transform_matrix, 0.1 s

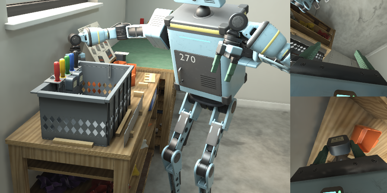R 273 -733 129, 1 6 -100, -95 32 1, 68. L 368 248 365, 16 -13 -98, 63 78 0, 110. Base. Camera 1493 719 703, -75 -56 -36, -61 79 5
right matrix: -0.316 -0.949 0.005 0.273 -0.947 0.316 0.058 -0.733 -0.057 0.013 -0.998 0.129; gripper: 0.068
left matrix: -0.764 0.625 0.160 0.368 0.612 0.780 -0.127 0.248 -0.205 0.001 -0.979 0.365; gripper: 0.110
base: 0.000 0.000 0.000

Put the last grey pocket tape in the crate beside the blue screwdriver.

right matrix: -0.316 -0.949 0.004 0.273 -0.947 0.316 0.059 -0.710 -0.057 0.015 -0.998 0.178; gripper: 0.053
left matrix: -0.764 0.625 0.161 0.368 0.612 0.780 -0.128 0.249 -0.206 0.001 -0.979 0.365
